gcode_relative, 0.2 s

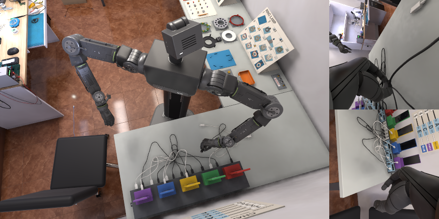R 337 -340 966, 39 -18 -90, 42 91 0, 15, tips 13 20 105, 13 59 105, 6 37 62, -8 34 55, -18 33 50. L 295 284 858, 56 -17 -81, 30 96 1, 5, tips 13 -27 104, 13 -52 105, 5 -38 52, -8 -36 47, -18 -35 43. Base. Camera 585 119 2103, -36 -12 -93, -30 95 -1

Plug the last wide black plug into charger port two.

T2 G91 G1 X15.7 Y-6.8 Z-0.6 A0.0 B-0.2 C11.7 S0.0
